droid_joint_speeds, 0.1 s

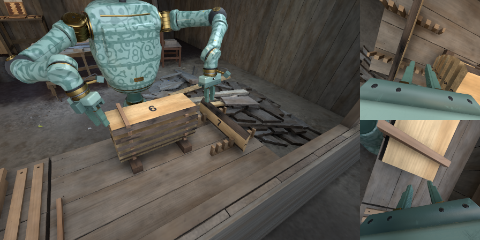R joints 62 53 -52 95 113 -104 -58, 511 -286 261, 15 27 -95, 79 55 28, 38. L joints 108 37 -123 93 111 -69 -99, 531 223 226, 18 -1 -98, 12 -99 3, 28. Torso joints 418. Base. Camera 1082 -316 671, -66 44 -61, 53 85 3

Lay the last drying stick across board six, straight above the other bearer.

[-0.55, 0.23, 0.28, -0.28, -0.36, 1.02, 0.31, 0.66, -0.61, -0.21, 0.27, -1.40, 0.74, -0.43, -1.50, 0.75, 0.001, 0.000, 0.000, 0.00]
